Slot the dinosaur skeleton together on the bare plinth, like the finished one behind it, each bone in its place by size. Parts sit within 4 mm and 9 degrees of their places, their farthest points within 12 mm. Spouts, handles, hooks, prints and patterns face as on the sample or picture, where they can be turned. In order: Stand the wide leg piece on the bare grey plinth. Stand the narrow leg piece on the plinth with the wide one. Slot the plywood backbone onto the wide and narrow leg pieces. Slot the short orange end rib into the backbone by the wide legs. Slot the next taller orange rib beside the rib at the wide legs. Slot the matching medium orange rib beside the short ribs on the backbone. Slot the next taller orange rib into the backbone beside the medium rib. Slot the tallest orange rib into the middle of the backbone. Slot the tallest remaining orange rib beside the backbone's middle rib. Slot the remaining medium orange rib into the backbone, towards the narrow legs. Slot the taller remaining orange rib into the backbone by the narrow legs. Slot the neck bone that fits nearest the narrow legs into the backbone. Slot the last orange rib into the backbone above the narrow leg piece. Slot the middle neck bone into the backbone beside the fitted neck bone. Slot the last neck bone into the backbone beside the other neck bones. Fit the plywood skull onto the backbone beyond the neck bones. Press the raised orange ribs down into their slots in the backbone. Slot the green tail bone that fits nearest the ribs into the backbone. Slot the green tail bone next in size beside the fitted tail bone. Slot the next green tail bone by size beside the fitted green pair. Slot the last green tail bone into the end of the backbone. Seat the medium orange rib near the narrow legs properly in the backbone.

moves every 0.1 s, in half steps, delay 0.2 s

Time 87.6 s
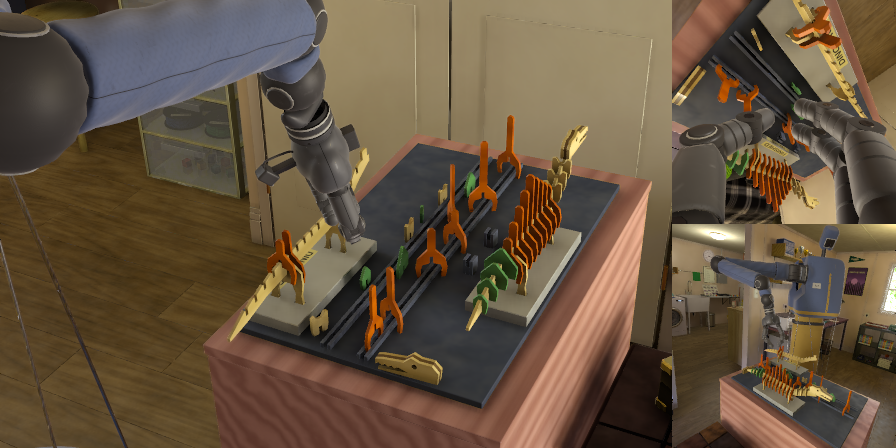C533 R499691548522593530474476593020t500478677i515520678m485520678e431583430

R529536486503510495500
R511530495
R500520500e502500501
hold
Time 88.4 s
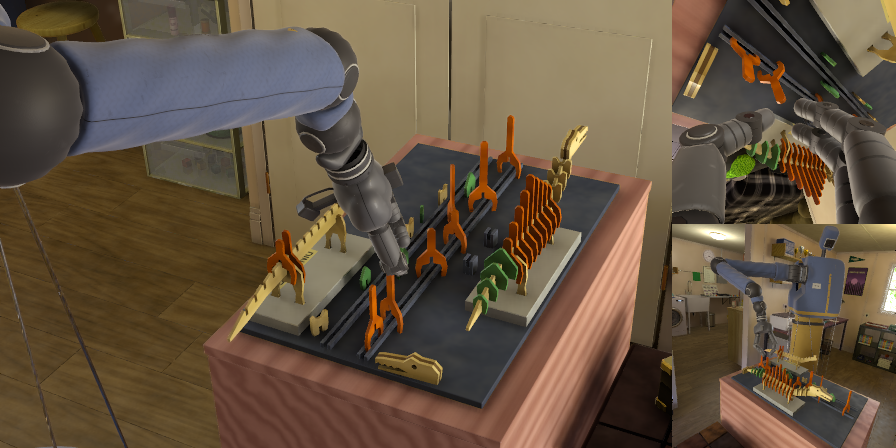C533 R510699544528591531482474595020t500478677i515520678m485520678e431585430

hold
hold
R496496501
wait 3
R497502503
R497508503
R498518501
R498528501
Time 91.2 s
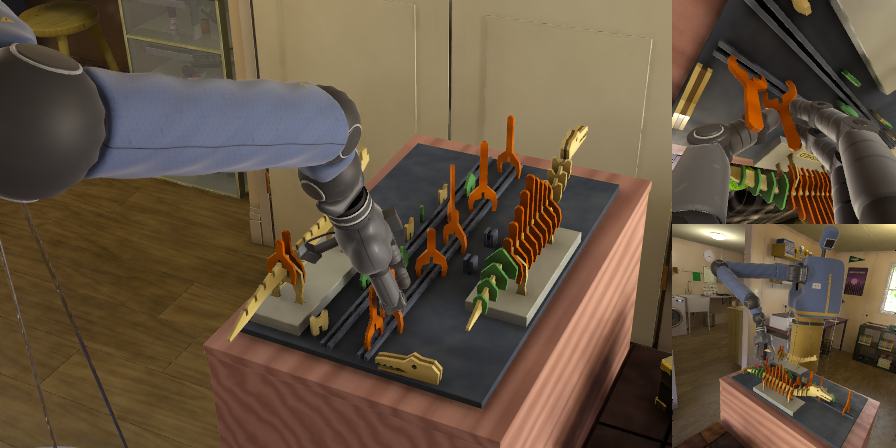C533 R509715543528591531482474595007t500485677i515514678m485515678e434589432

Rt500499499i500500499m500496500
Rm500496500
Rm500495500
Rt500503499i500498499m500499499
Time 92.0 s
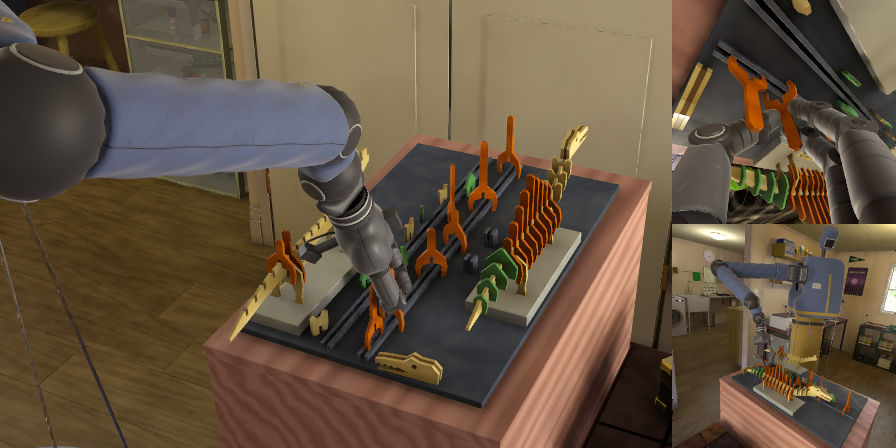C533 R509715543528591531482474595001t500487676i515514678m485507676e434589432

Ri500491497m500498499
hold
R499494502t500506498
R499488502
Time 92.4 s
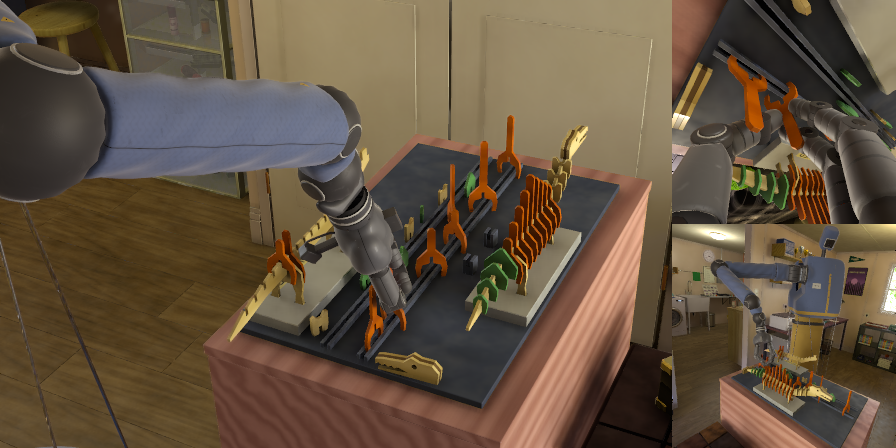C533 R509715543528591531482474595000t500488676i515514678m485504675e434589432

R497478503
R497462503
R493446504500498500500
R480430512500494500500e483480490
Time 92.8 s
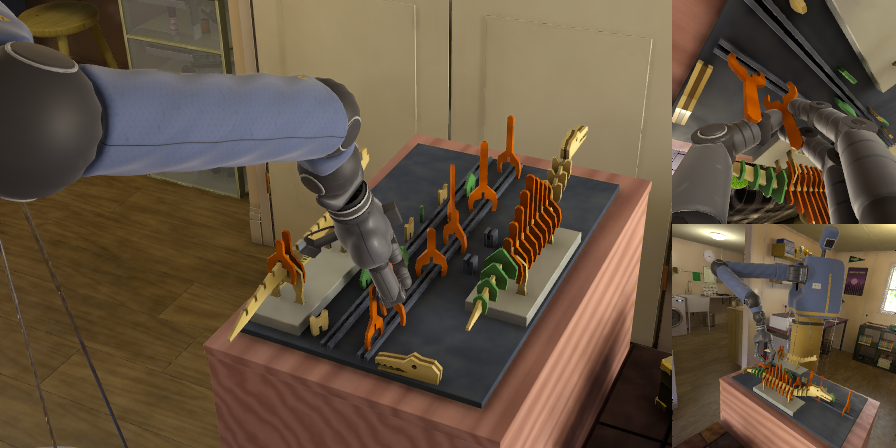C533 R509711544528591531482474595000t500488676i515514678m485504675e433588432

R465418522500492500500e481478491
R447422534498486501500e484482488
R429436545498480501500
R414454555499476502500
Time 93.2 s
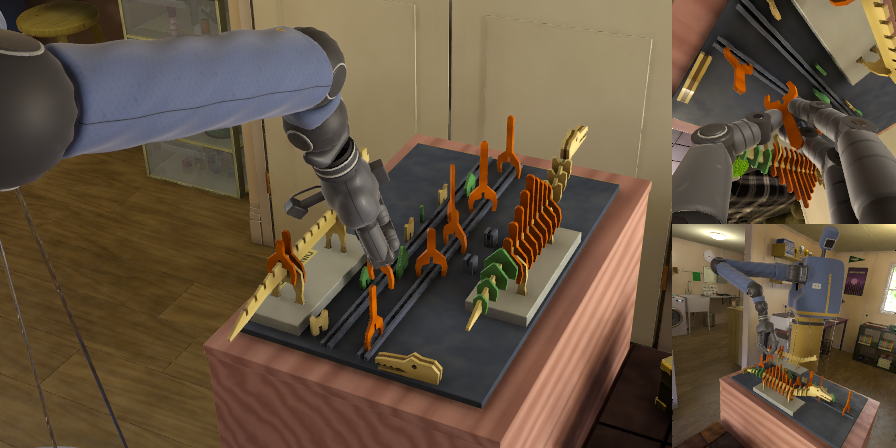C533 R502695548527591532476474593000t500488676i515514678m485504675e429584429

R408474557497474503500
R417494552497478503500
R431512544499482502500
R449528533499486502500
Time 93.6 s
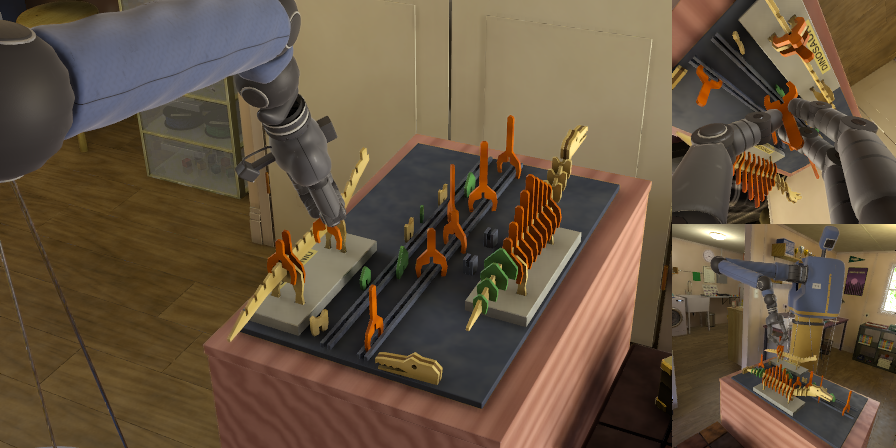C533 R484689559520592534460475588000t500488676i515514678m485504675e431583430

R466536520501490502500
R482532511e503504503
R493520504500498500500
R498506501
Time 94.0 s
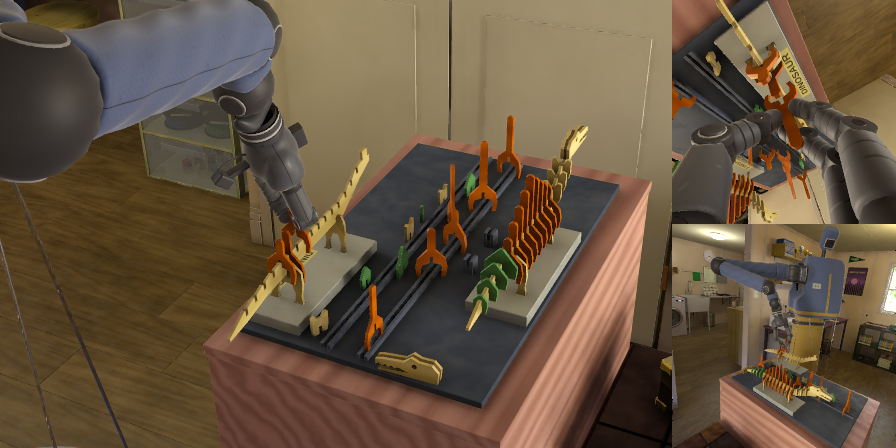C533 R476696563516592536454475585000t500488676i515514678m485504675e435585433

hold
hold
hold
R497500503
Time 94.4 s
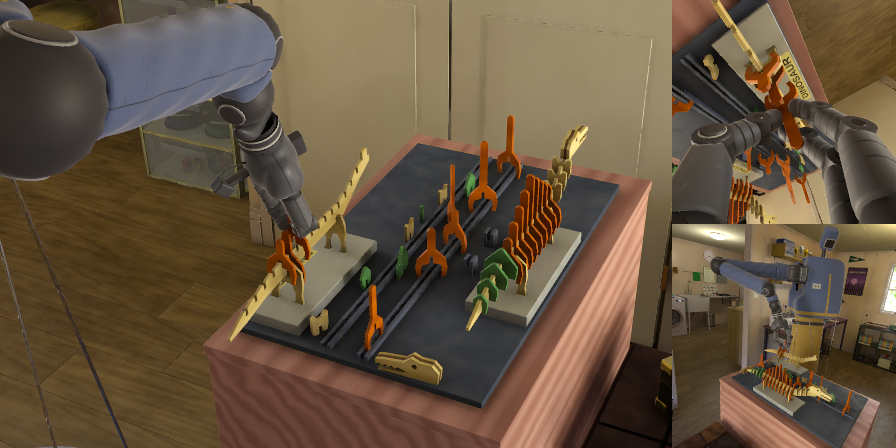C533 R476698563516592536454475585000t500488676i515514678m485504675e435585433

R497504503499502498500
R498508501
R498508501
R499508502
R497508503
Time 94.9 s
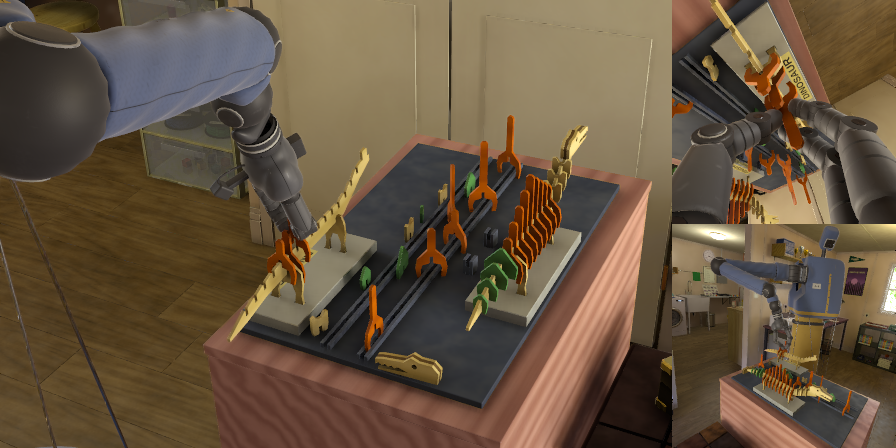C533 R476699563517592535454476586000t500488676i515514678m485504675e436586433

R496508501
R498510501
R499512502
R499512502
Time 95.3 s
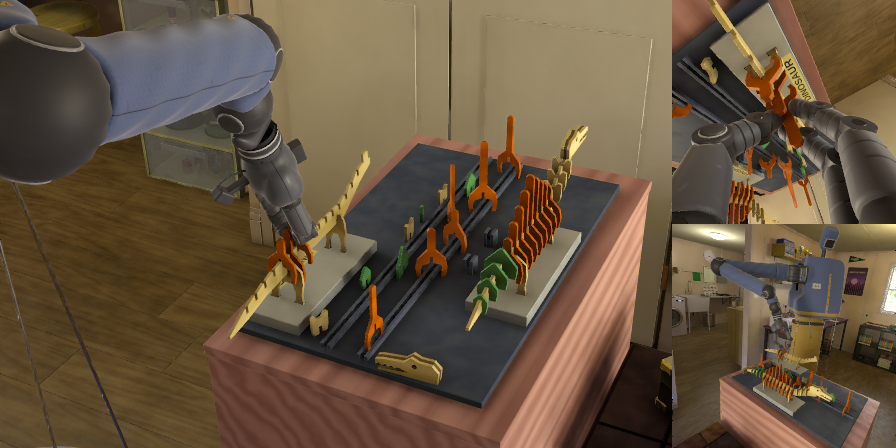C533 R476701563517592535454476586000t500488676i515514678m485504675e436586433

R499512502t500505498i500490496m500499500
R499512502
R496514501
R499512502498496501500
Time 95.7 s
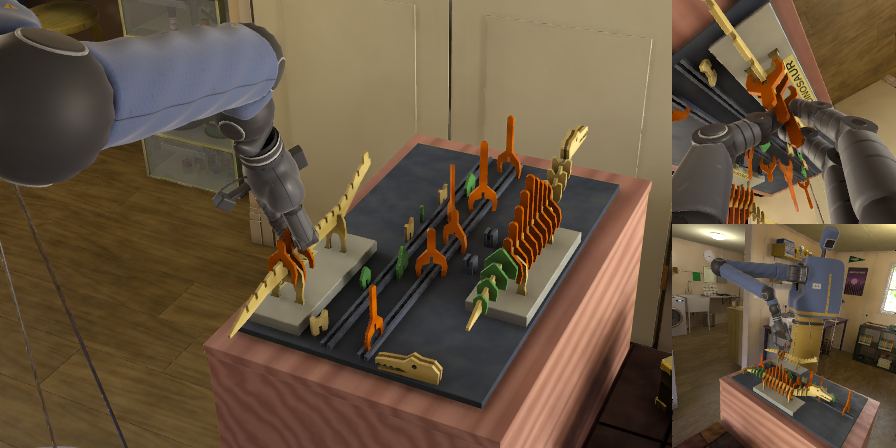C533 R476703563517592535454476586000t500489675i515515678m485504675e436587434

R499508502
hold
hold
R497502503t500502499i500495498
